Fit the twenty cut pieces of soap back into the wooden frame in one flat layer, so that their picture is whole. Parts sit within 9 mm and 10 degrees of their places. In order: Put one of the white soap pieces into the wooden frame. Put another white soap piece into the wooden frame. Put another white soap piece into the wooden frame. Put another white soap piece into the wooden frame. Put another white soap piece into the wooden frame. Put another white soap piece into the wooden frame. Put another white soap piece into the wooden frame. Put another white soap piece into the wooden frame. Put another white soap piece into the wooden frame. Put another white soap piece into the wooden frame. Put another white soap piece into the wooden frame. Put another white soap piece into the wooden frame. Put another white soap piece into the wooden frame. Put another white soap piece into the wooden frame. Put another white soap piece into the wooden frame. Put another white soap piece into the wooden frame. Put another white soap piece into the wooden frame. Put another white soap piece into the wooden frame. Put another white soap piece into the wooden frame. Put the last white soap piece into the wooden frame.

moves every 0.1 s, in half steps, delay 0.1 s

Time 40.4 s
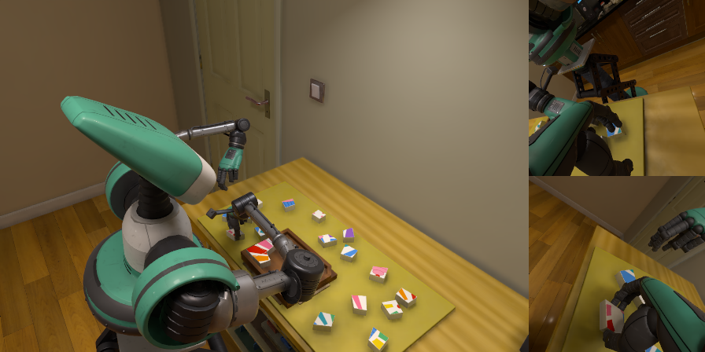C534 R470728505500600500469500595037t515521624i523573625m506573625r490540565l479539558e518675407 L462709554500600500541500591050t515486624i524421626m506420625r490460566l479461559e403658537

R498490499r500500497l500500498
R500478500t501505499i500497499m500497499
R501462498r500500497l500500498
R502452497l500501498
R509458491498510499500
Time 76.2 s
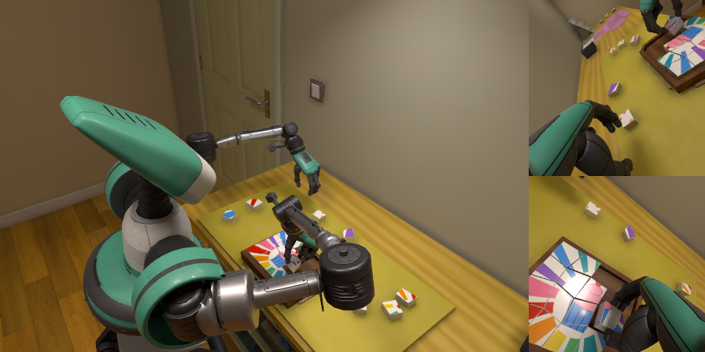C534 R518714458473595486583530547033t515523624i524571625m506571625r490542560l478541554e535638373 L534710546500600500434500575050t515485624i523420625m507421625r490460566l479461560e445659532

R498516499499502502500 L529518460
R500532497499506502500 L559534422
R500536497 L562540419
R500530500 L545536441
R498518503 L522522469498500499500
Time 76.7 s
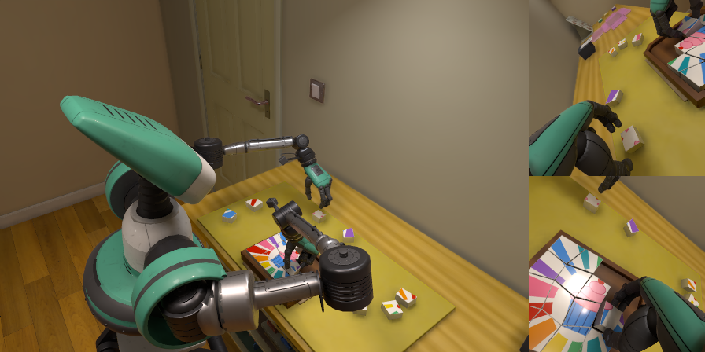C534 R518720458472595486584531545033t515523624i524571625m506571625r490542560l478541554e536641374 L544718532500600501434499575050t515485624i523420625m507421625r490460566l479461560e451662528

R494508505t501504500m500498500
Rt500501500i500499500m500499500 L500498500
R497500500t500499500i500501500m500501500
Rt500499500i500502500m500502500
R498500499t500498500i500502500m500502500
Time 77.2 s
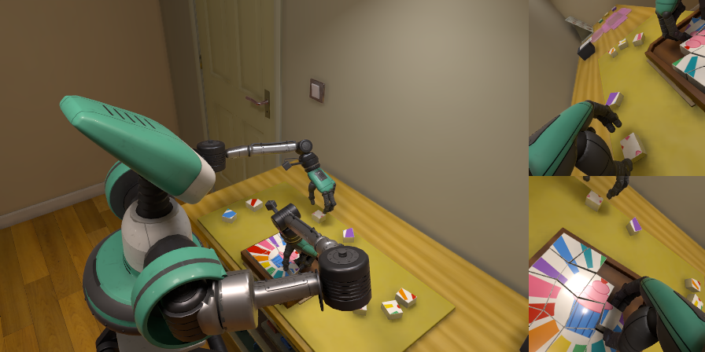C534 R517722459472595486584531545035t515522625i524572625m506572625r490542560l478541554e536642376 L546719530500600500434500575050t515485624i523420625m507421625r490460566l479461560e454664526

R494500498t500498500i500503500m500503500
R491498496t500495500i500505500m500505500r500500501l500500501
R489498495t500495500i500504500m500504500r500499503l500499502
R489498495r500498503l500499504
R494498495r500498503l501498503
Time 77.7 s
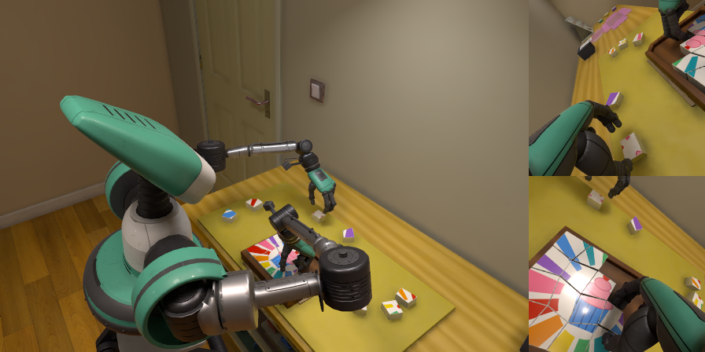C534 R516722458472595486584531545045t515517625i524577625m506577625r490541562l478540556e536642375 L546719530500600500434500575050t515485624i523420625m507421625r490460566l479461560e454664526

R497498498r500500502l501499503
R500496500r500500502
R502490501
R502474501r500500502
R504460498500498500500t500497500i500502500m500503500
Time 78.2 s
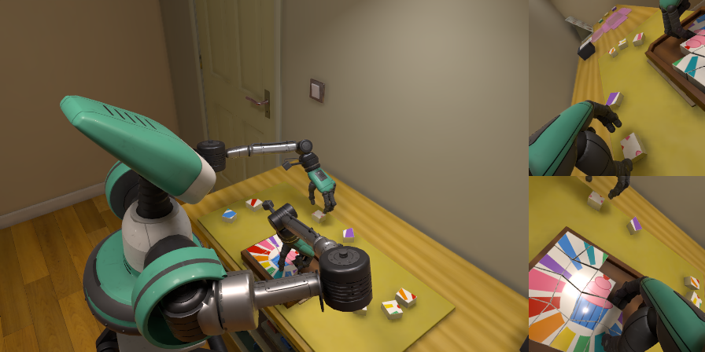C534 R515720458472595486584531545047t515516625i524578625m506578625r490540565l479539559e536642375 L546719530500600500434500575050t515485624i523420625m507421625r490460566l479461560e454664526

R524468488500490497500i500503500
R549486476501480496500t500497500i500503500m500503500e502488457
R579496463505464494500e501494427 Le500492503
R600496454510450490500e498504404
R608498447511442488500e491508400
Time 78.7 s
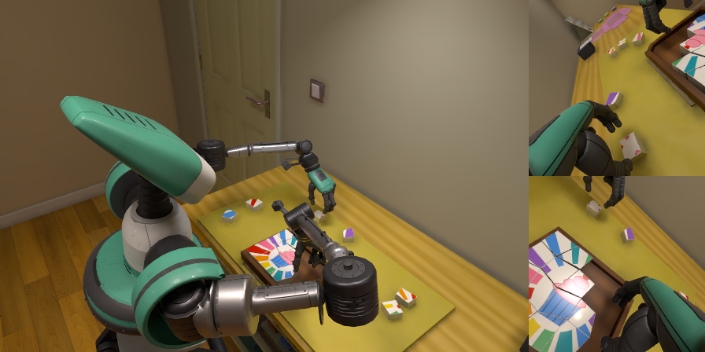C534 R529715452479596483574527562053t515513625i524581625m506581625r490540566l479539559e536639365 L546719530500600500434500575050t515485624i523420625m507421625r490460566l479461560e454663527

R607500444511440491500
R609500446511442491500
R610500447513442492500
R608498447515442493500
R606500449515442493500
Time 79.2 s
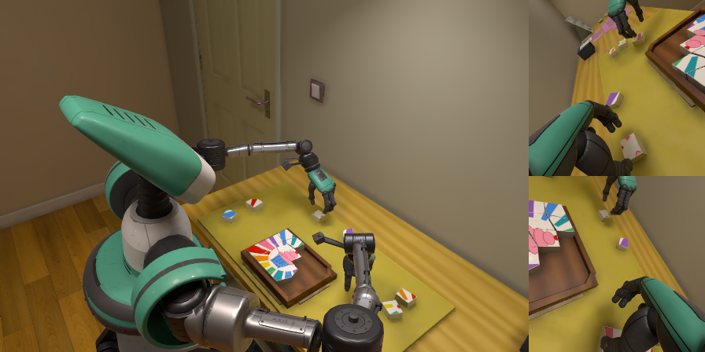C534 R559715438495599488532513594053t515513625i524581625m506581625r490540566l479539559e532644342 L546719530500600500434500575050t515485624i523420625m507421625r490460566l479461560e454663527

R605508448514442495500e500554497
R600514451512444497500e508554523
R571520463511454498500e509538531
R544516480508470499500
R520510490504484498500 L497500500
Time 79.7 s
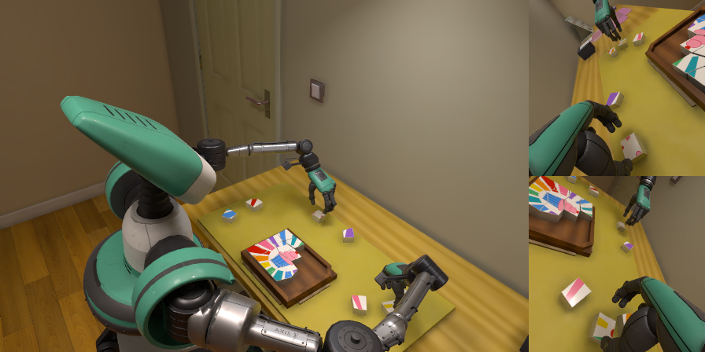C534 R583718427500600499485501599053t515513625i524581625m506581625r490540566l479539559e533655343 L546719530500600500434500575050t515485624i523420625m507421625r490460566l479461560e453663527

hold
hold
hold
L500518500
R500500500 L500538500t500498500i500502500m500503500
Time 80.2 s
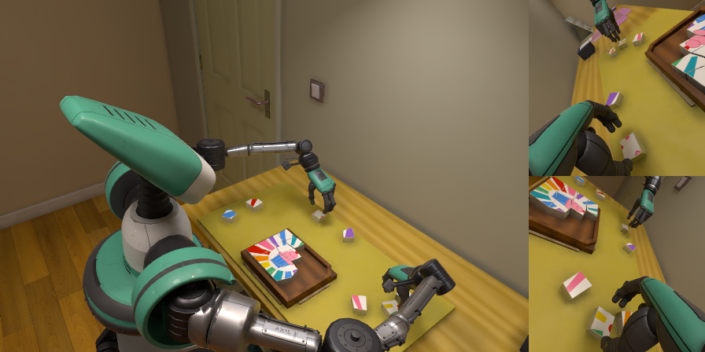C534 R585719426500600500481500598053t515513625i524581625m506581625r490540566l479539559e533657345 L546720530500600500434500575050t515485624i523420625m507421625r490460566l479461560e453663527

L500542500t500492500i500508500m500508500
L500534500t500489500i500511500m500511500
L500520500t500498500i500501500m500501500l500500499
L498510499t500497499i500499500m500500499r500500497l500500498
Lt500494499i500501500m500502499l501500497
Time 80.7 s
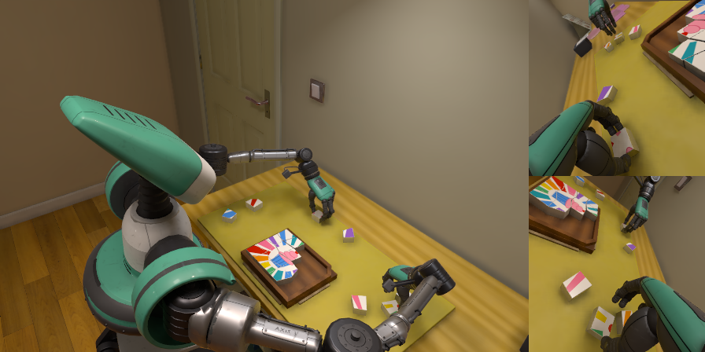C534 R585719426500600500481500598053t515513625i524581625m506581625r490540566l479539559e533657345 L546728530500600500434500575038t515480624i524427625m507427625r490460566l479461560e455667525

Lr500500497
Lt500496500r500500497l501499497
L500498500
L500490500
L500478500r499499498l500499499
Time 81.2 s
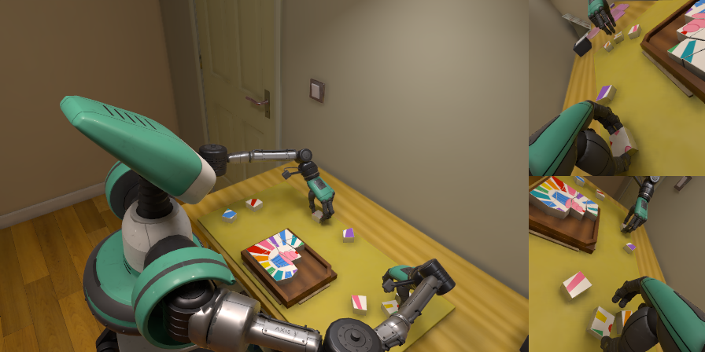C534 R585719426500600500481500598053t515513625i524581625m506581625r490540566l479539559e533657345 L546728529500600500434500575036t515478624i524427625m507428625r491460561l479460555e455667525

L500462500
L498452496
L492456477502502501500
L487468453505504504500
L478472425507506507500e474480518
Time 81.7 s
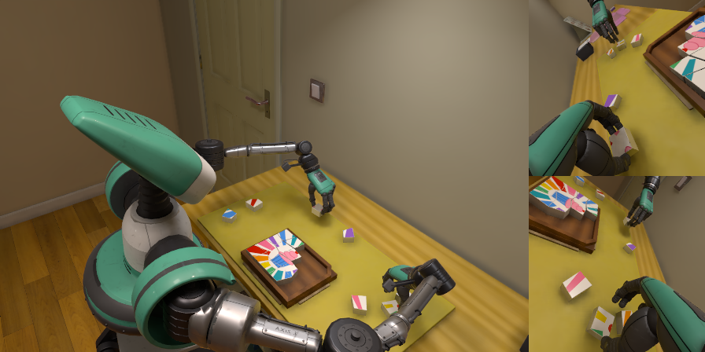C534 R585719426500600500481500598053t515513625i524581625m506581625r490540566l479539559e533657345 L545719526499600501435499576036t515478624i524427625m507428625r490459560l479459555e452663527

L471470404509510509500e477474518
L466476394509512509500
L467484389509510509500
L468490388511510508500
L467498389511510508500
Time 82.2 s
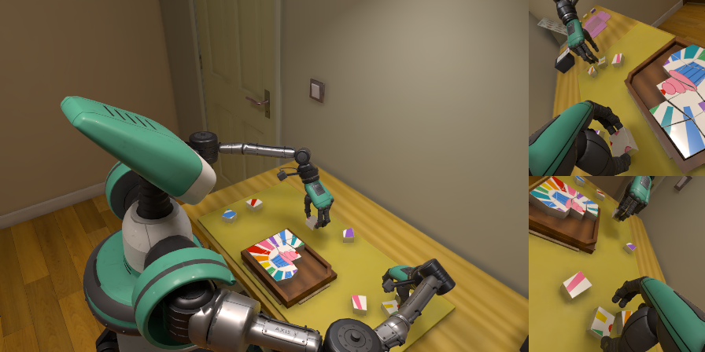C534 R585719426500600500481500598053t515513625i524581625m506581625r490540566l479539559e533657345 L537713500493599510442487580036t515478624i524427625m507428625r490459560l479459555e447659531

L467500389511510508500e523488489
L467500389509512509500e532486484
L467502392510512507500
L469506400510510507500
L477506426508506506500
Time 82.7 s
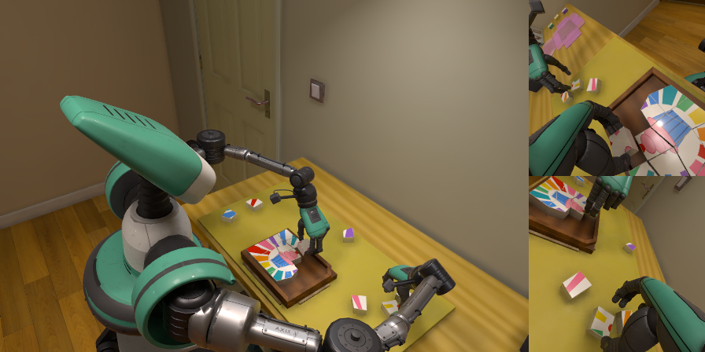C534 R585719426500600500481500598053t515513625i524581625m506581625r490540566l479539559e533657345 L529713473488597521451476584036t515478624i524427625m507428625r490459560l479459555e454656528

L486504455505504504500
L493502480
hold
hold
hold
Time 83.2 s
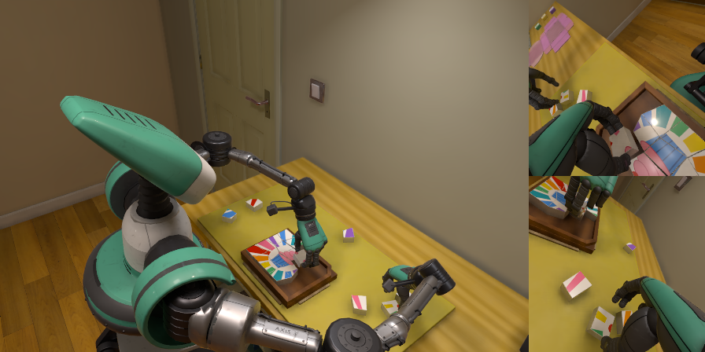C534 R585719426500600500481500598053t515513625i524581625m506581625r490540566l479539559e533657345 L525714462486596525454471584036t515478624i524427625m507428625r490459560l479459555e459656524

R501520498 L502514501500502500500
R501538498499500502500t500504500i500497500m500497500 L502528501500504500500
R500544500t500509500i500492500m500492500 L499534502
R500534500t501503500i500499500m500499500 L496530502
R498520499t501506499i500498499m500498499r500501498l500501499 L497518500
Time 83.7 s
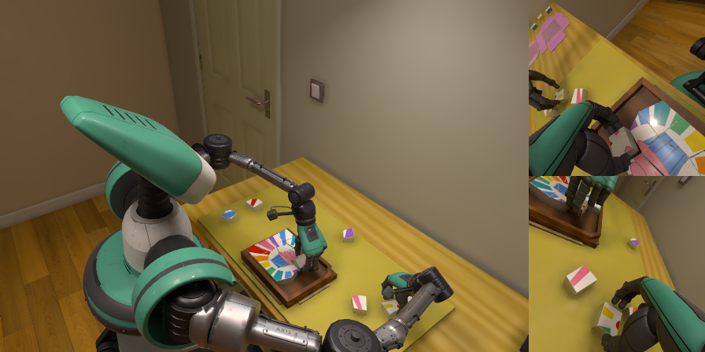C534 R585726426499600500481500598043t515518625i524576625m506576625r490540566l479539559e533660347 L525720462486596526456471585036t515478624i524427625m507428625r490459560l479459555e459658524

R500508500t500503500i500499500m500499500r500501500l500501500 L497508498t501496500i500501500m500502500
Rt500504500i500500501m500499500l500500501 Lt500499500m500501500
Rt500499500r500500501 L500502500t500501500i500499500m500499500
Rt500503499i500498499m500499499r500500499l500500499 Lt500502500i500499500m500499500
R500498500i500498499r500500497l500500497 L499500502t500502500i500498500m500498500
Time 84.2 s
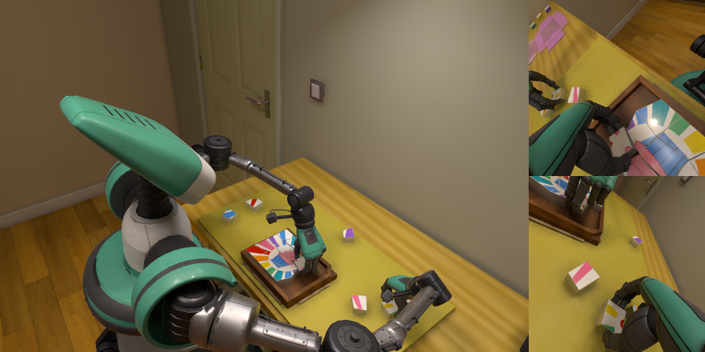C534 R585728426500600500481500598042t515520624i524577626m506577625r490541566l479539560e533661347 L525722462486596526456471585038t515479625i524426626m507427625r490459560l479459555e459659524

R498490499t500505499i500497499m500497499 L496498505t500503500i500497500m500497500
R498478499m500497500r500500497l501500497 L494498508t500505500i500495500m500495500r500500501l500500501
R500462500r500500497 L493498510r500500502l500500502
R499452502500502500500l500501498 L495498511r500501504
R490462510500510500500r499501498e499474484 L497498508r500501504e498492503
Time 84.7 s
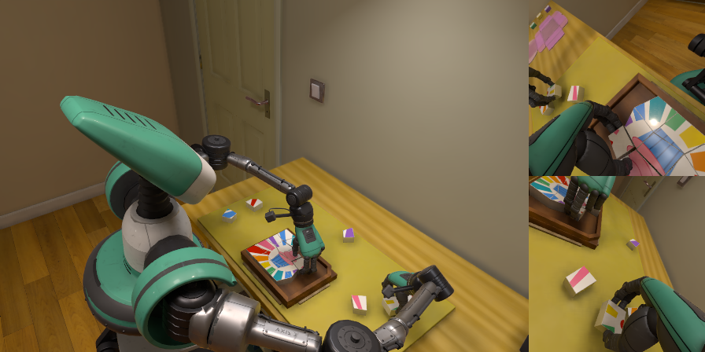C534 R585723426500600500481500598040t515521624i524576625m506576625r490541562l479539556e533660346 L524722464487596526456471585048t515484625i524421626m507422625r490459561l478460556e457659525

R479478519497524500500l500501499 L498498503l500500502
R466484530496544499500 L498496499r500500502
R457482538493560500500 L501490496
R452482542494566501500 L500474497l500501501
R452482542496568502500 L499460502500502500500t500502500i500498500m500498500
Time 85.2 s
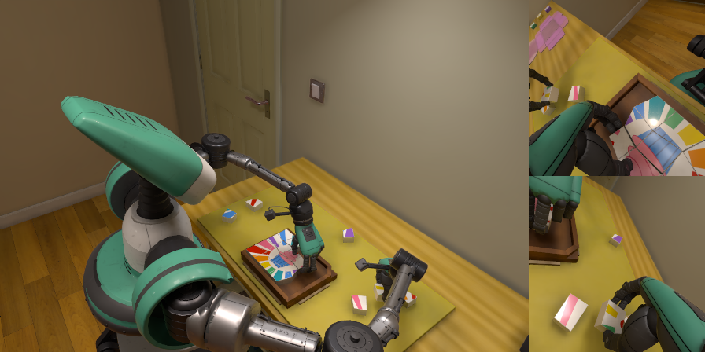C534 R577717433500600495518505598040t515521624i524576625m506576625r490541560l479540555e532652341 L524720464486596526456471585049t515485625i524421626m507421625r490460565l478460558e457658525

R452486542495568504500 L484468518500506500500t500503500m500497500
R453488545495570504500e510464537 L465486539498512499500i500498500l501500501
R454490546495570504500 L442494566494524498500l501500501
R454490546495570504500 L423496585490536497500
R451492546496572505500 L415500594488540496500e388500542
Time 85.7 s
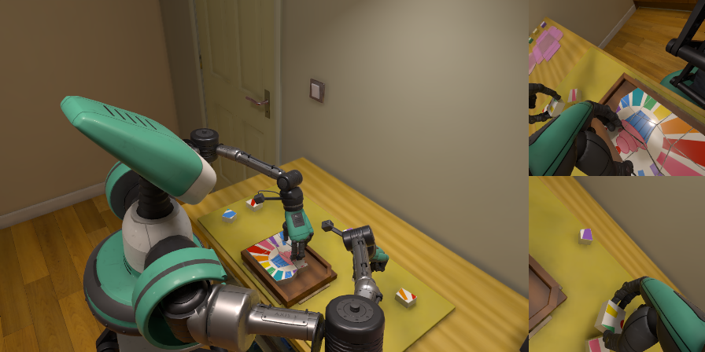C534 R565714443494600493568510572040t515521624i524576625m506576625r490541560l479540554e534643347 L517715472490596525465473590054t515488625i524419626m507419625r490460566l479460559e448656531

R453494545496572505500 L415500594490540497500e393494531
R452498542498570506500 L416500592488540499500e403498518
R453500540498570506500 L416500592489540502500e409498510
R452498542498570506500 L416500595489540502500e418490504
R451500544500570507500 L416502595489542502500
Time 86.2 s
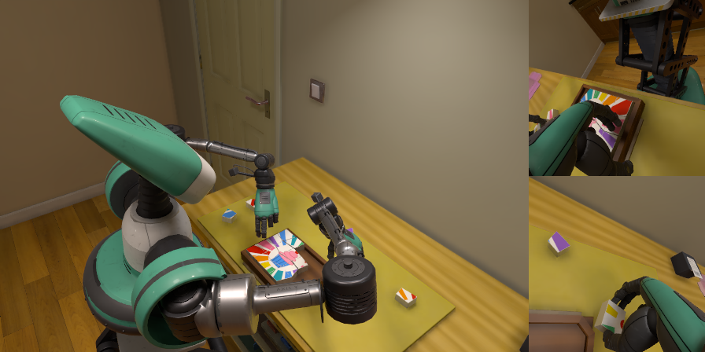C534 R551713456485599498598515508040t515521624i524576625m506576625r490541560l479540554e536641368 L492714499501599515504485599054t515488625i524419625m507418625r490460566l479460559e419656538

R452500542500570507500e487512582 L416500595489542505500
R452500542501568508500e482508579 L419500594489540505500
R452500542503568507500 L421508591489540505500
R452500542504570505500 L426516585491540506500
R452504539504570505500 L444520563494532505500
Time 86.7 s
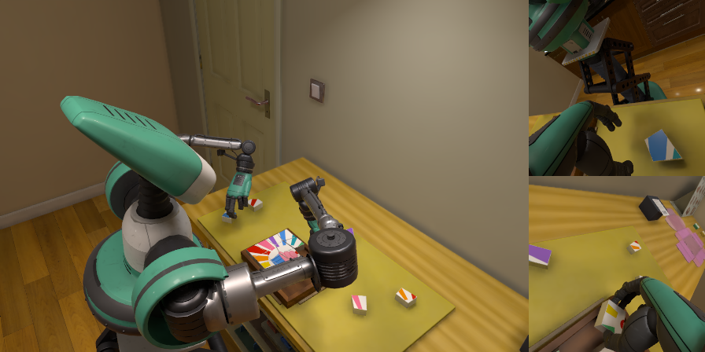C534 R537713468481598511582522447040t515521624i524576625m506576625r490541560l479540554e532644390 L470716524503600503540496591054t515488625i524419625m507418625r490460566l479460559e402653538

R456504537504566505500 L466520540496520505500
R466502527504552505500 L486512519499510504500
R479502515503534502500
R491500506502516501500
hold
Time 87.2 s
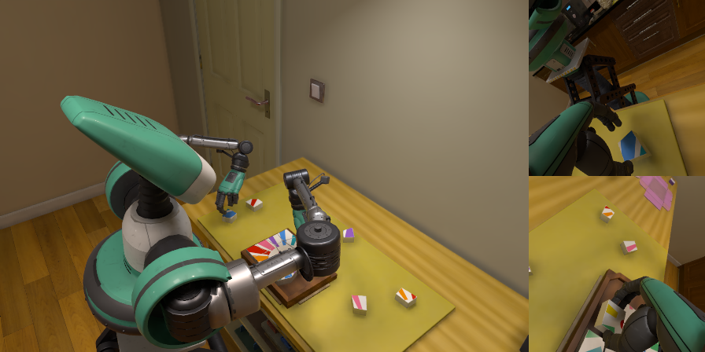C534 R528714476485597521548526416040t515521624i524576625m506576625r490541560l479540554e527650403 L463719531500600500552500585054t515488625i524419625m507418625r490460566l479460559e401654537

L498500499
hold
R500502500
R500514500e499500502
R502530501500500503500e498508503 L500502500
R499534502 L500518500
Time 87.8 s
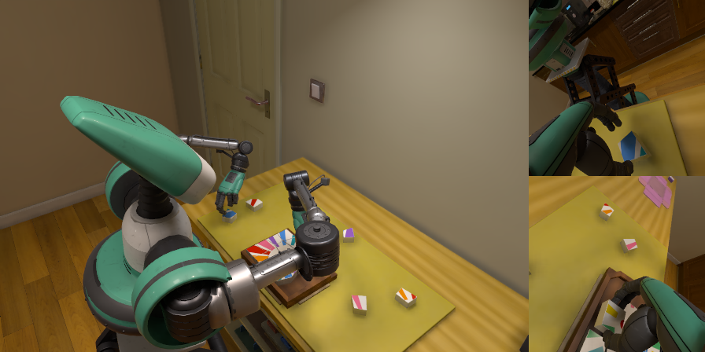C534 R528716476485597521548526416040t515521624i524576625m506576625r490541560l479540554e526650403 L463719531500600500552500585054t515488625i524419625m507418625r490460566l479460559e401654537

R496530502499498502500 L500536500t500497500i500502500m499503500
R494520501 L500540500t500492500i500508500m499508500
R496510499500500500500t501503500 L500534500t500498500i500501500m500502500
R497502498t500501500i500499500m500499500 L500522500t500494499i500503499m500502499r500500499l500500499
R500500497t500499500i500501500m500501500 L500510500t500498500i500501500m500504500r500500501l500501500
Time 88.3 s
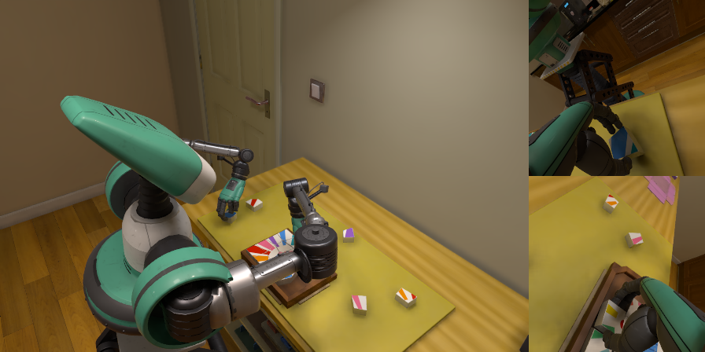C534 R527722476484596521548526416040t515521624i524576625m506576625r490541560l479540554e525653404 L463728531500600500552500585046t515483625i524423626m506423625r490460566l479460559e402656537

R500500500i500502500m500502500 Lt500496500i500501500
R499500502t500498500i500502500m500502500 Lt500501500i500499500r500500501
R496500505t500498500i500503500m500503500 Lt500499500i500501500m500500499
R494498508t500496500i500504500m500504500 Lt500495499i500503500m500502499r500499498l500499498
R493498510t500495500i500503500m500503500r500500502l500500501 L498492499m500501499r500500497l501500497
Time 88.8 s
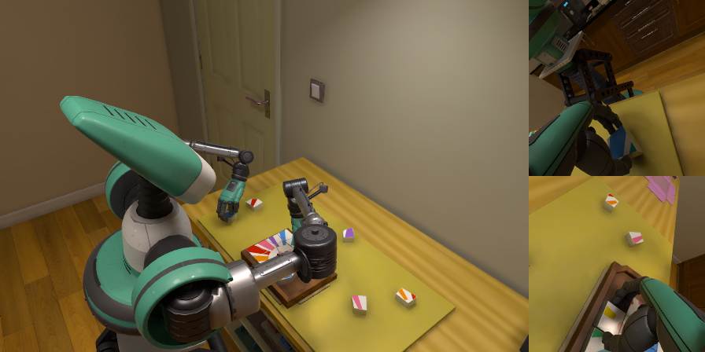C534 R527722477484596521548526416045t515518624i524579625m506579625r490541560l479540554e525654405 L463728531500600500552500585042t515482624i524423625m506426625r490460566l479461559e403656537

R493498510t500495500l500499503 L498480499m500502500r500500497
R495498506l500499504e496514505 L500464500i499503500m500503500r500500497l501500498
Rr500500502e498518499 L501452498r500500497l500499498
R501498498r500500502 L511458478500496500500
R501492498 L525470456503490500500r500499498
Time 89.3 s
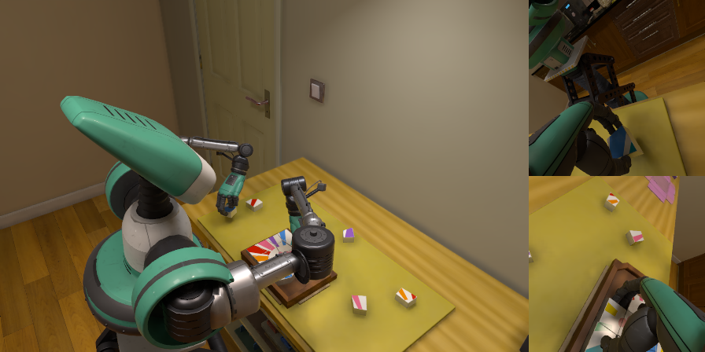C534 R526722478484596521548526416053t515513624i524581625m506581625r490541563l478539558e524656406 L463720531500600500552500586041t515481624i523424626m506427625r490460562l479460555e401655537

R500476497r500499501e504482498 L540476428504480498500
R502458497t500503500i500498500m500498500r500499502l501500501e505470496 L554474406507470498500
R521466488498490499500m500499500 L559476395507466498500
R542484476497476498500t500506500i499497500m500498500r500500499l501500499 L562480391507466498500e541500505
R568496461495458496500t500500501i499500500m500499500r500500501l500499500 L561488389506464499500e551500505
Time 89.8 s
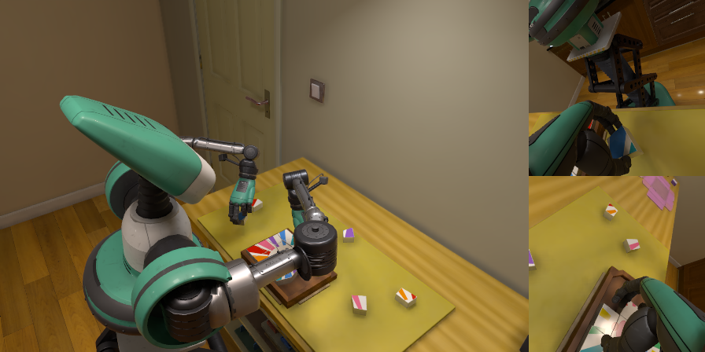C534 R529715476483597519552525419050t515515624i524580625m506580625r490540566l479539559e525651405 L476714508501600506530494595041t515481624i523424626m506427625r490459560l479460555e405654538

R588498450495440494500t500504500i500498500m500497500r500500499l500500499 L563492390506464499500e559502504
R596498443494432491500t500499500m500498500r500500501l500500501 L563496390506466499500
R597498442495430489500 L563498390508466499500
R596498443497430490500r500500501e525478412 L563498390508464499500
R596498443498430489500e519480413 L563500390507464500500
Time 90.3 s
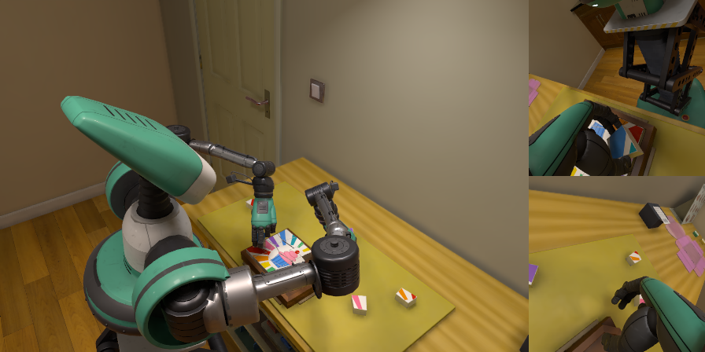C534 R553715462483598505590518460046t515517624i524578625m506577625r490540566l478539559e533647388 L493713479497599514499486599041t515481624i523424626m506427625r490459560l479460555e424656538

R594498442499430487500e514488409 L562500391507466500500
R594500442501430488500e508494407 L563500393507466500500
R594500442503430490500 L563502393506464502500
R594498442505430489500 L560502398506466502500
R591508443505430489500 L545504424504474501500
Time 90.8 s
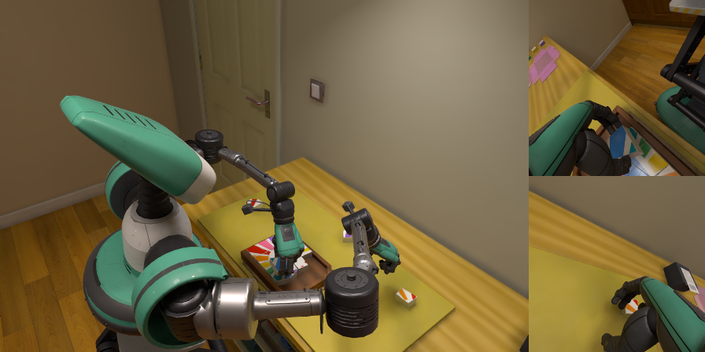C534 R579715447493600497597508525046t515516624i524577625m506577625r490540566l478539560e536644363 L510713450489598519467479592041t515481624i523424626m506427625r490459560l479460555e452656529

R586516446507434490500 L530504452503482500500
R565518461506448492500 L514502478501490498500
R541516478506466495500
R519510491504484498500e498502493
Re500496500 Le500492500
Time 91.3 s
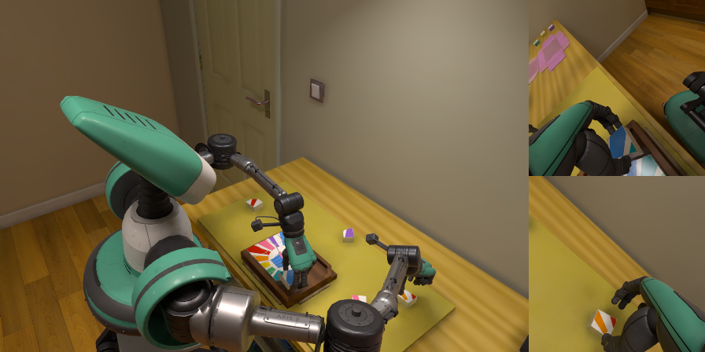C534 R597719436500600500575500566046t515516624i524577625m506577625r490540566l478539560e535650350 L516714441487597520457477587041t515481624i523424626m506427625r490459560l479460555e463656521

R500498500
R498500499500500500500
hold
L500502500
L500514500
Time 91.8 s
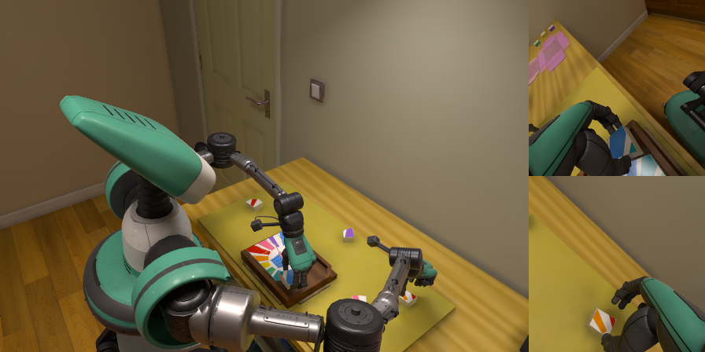C534 R597719436500600500574500567046t515516624i524577625m506577625r490540566l478539560e535649350 L515714441487597520457477587041t515481624i523424626m506427625r490459560l479460555e463655521

R500500500 L500528500498498499500
R498518499 L500532500
R498536499500498500500t500502500i500498500m500498500 L497530500
R498542499t500508500i500492500m500492500 L497520500
R498536499t500505500i500495500m500495500 L498510499i500502500m500502500l500500499
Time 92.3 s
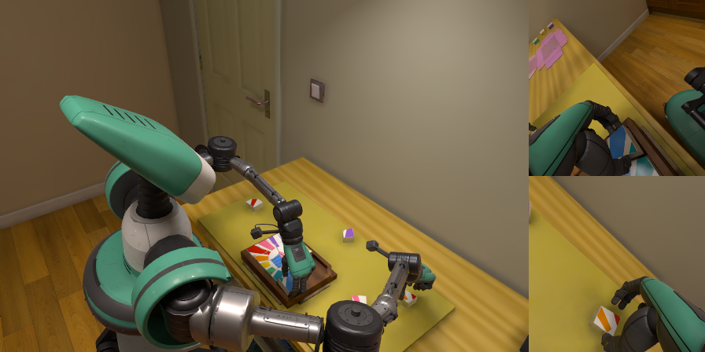C534 R597724436500600500574500567044t515517624i524576625m506576625r490540566l478539560e535651350 L515721441487597519456477587041t515481624i523424626m506427625r490459560l479460555e463659521

R499522502t500505500i500498500m500498500r500500499l500500499 Lt500499500i500501500m500501500
R500510500t500504499i500499499m500499499r500500497l501500497 L498502499t500501500i500499500m500499500l500500501
R500502500t500505499m500498499 Li500499500l500500501
Ri500498500r500500497 Lt500502500i500498500m500498500
Rr500500497l500500498 Lt500503500i500497500m500497500
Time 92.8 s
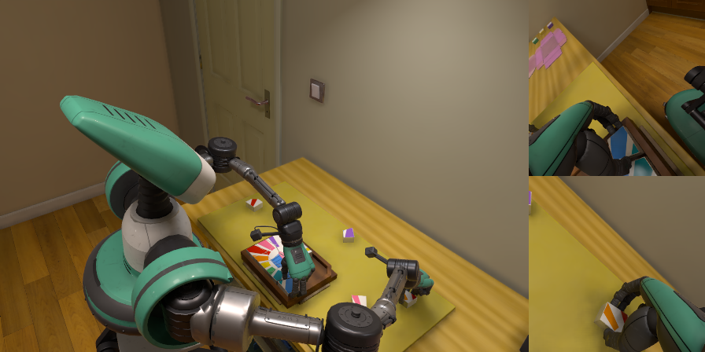C534 R597729436500600500574500568033t515524624i524572625m506572625r490540563l479539557e535653351 L515722441488597519456478587043t515482624i523423626m506426626r490459560l478460555e463659521

Rt500502500 L500498500t500506500i500495500m500493500r500500502l500500501
R498490499t500503500m500498500r500501498l500501498 L500494500r500500503l501501502
R498478499i499498500m500497500 L499486502l501501503
R500462500 L499472502r500500502
R496452502t500504500i500497500r500501499 L500462503t501497500i500502499m500503499r500501503l500500502
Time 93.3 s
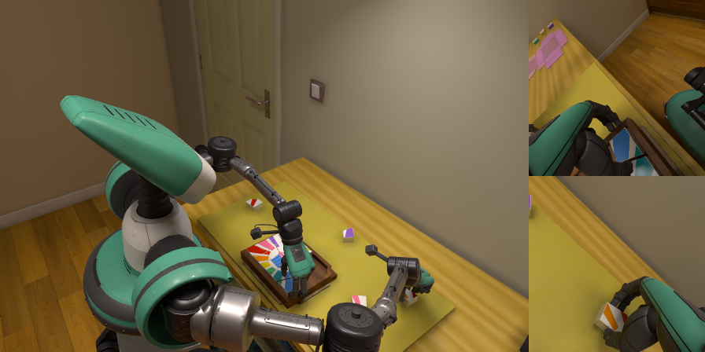C534 R597726436500600500574500567033t515524624i524571625m506571625r490541560l479540555e535653351 L515720441488597519456478587054t514488624i524418626m506419626r490459563l479461558e462659521

R483460510499510502500t500505499 L506470522498494499500t501496500i500501499m500502499
R465474517496522505500m500497499e503474510 L513484547498488499500t501494500i500502500m500503500r500500499l500500499
R443482530494540508500 L522492578497478498500t500500501m500500501r500500501l500500501
R426478540492558507500 L532492602495470496500t500496500i500503500m500502500r500499500l501500500e445492539
R418478544493566510500 L535492612494466495500t500501500i500502500m500501500r500500502l500500501e437492539
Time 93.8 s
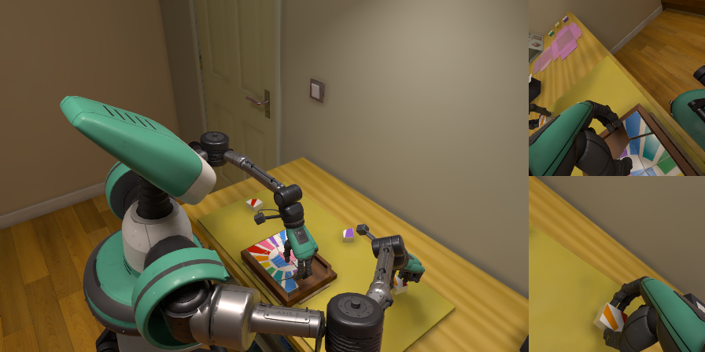C534 R588717440496600498587505549032t515524624i524570626m507571625r490542560l479540554e535647351 L519714454487598515445480581048t515484625i523420626m506421626r490460565l478461559e457657526

R415480545495566511500 L535492612495464494500e443494530
R414484544496566512500 L533490611496464495500
R415490542498568513500 L533490611496466495500
R415496542498568513500e496496581 L533492611497466493500
R412498543499568514500 L533492611497464493500
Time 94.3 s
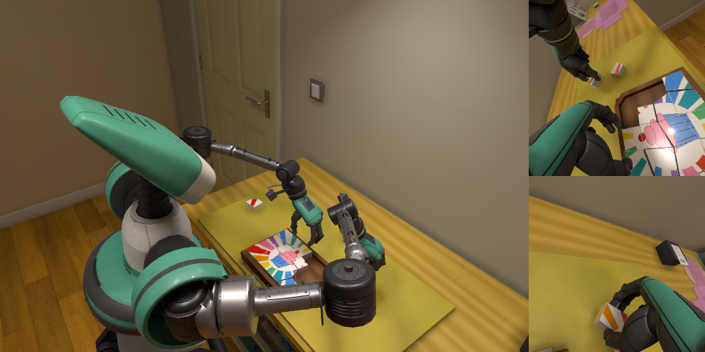C534 R565713452485599501598515488032t515524624i524570626m507571625r490542560l479540554e536643368 L528712484488599506421487560047t515484624i523422625m506422625r490460566l478461559e442655534

R412498543502568514500 L533492611496464492500
R413502541502566514500 L533492611499466492500
R415504539505566514500 L533490611499466492500
R419506537506564512500e485518551 L533490611499464492500e493494502
R438506527506550509500t501505499i499497499e487512538 L534492606500464493500e499492502
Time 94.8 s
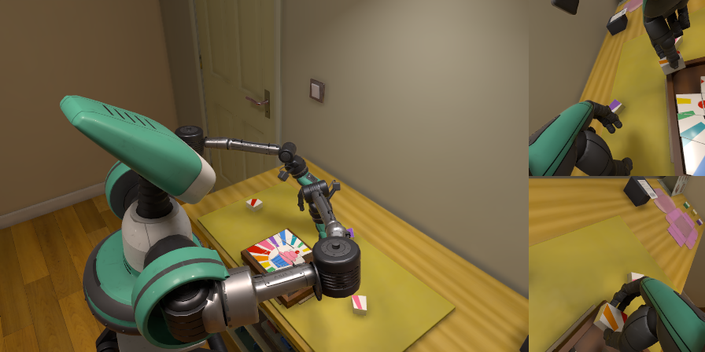C534 R541713463479596516570526434032t515524624i524570626m507571625r490542560l479540554e534646386 L537710515494600500405495531047t515484624i523422625m506422625r490460566l478461559e435656536

R461504516504534505500 L531492600500466493500e506496499
R483502507502518504500 L523494574502474494500
L516494546502482497500
R500498500 L507496520
L501498506501498498500
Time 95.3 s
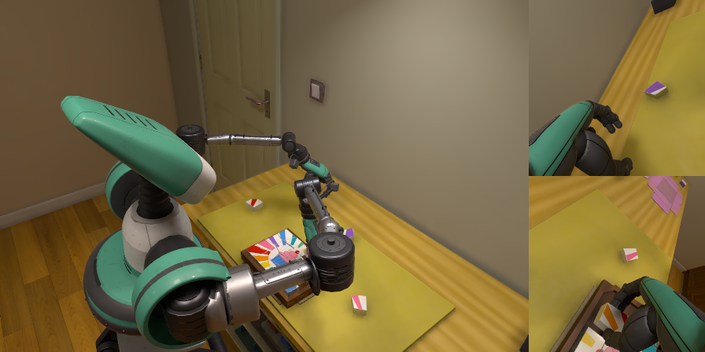C534 R534714467480595523553530421032t515523624i523570625m507571625r490542560l479540554e532649392 L544708535499600499400499506047t515484624i523422625m506422625r490460566l478461559e436655536

hold
hold
R500516500502496497500
R501532498504494495500
R497534500
